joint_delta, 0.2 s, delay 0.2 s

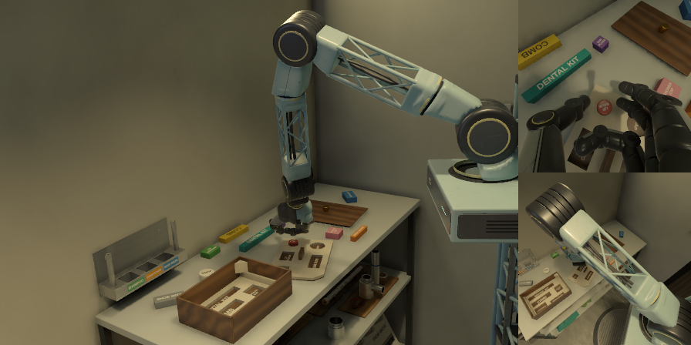R joints 9 58 -17 119 50 -24 98, 577 -381 74, 15 -61 -78, -96 -27 2, 44, tips 0 -37 176, 30 32 179, 0 31 178, -30 -25 119. Torso joints 680. Camera 395 1313 838, 16 -94 -31, -99 -14 -6

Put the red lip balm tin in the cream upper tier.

R394538390455745618407500t500500500i500500500m500500500r500500501
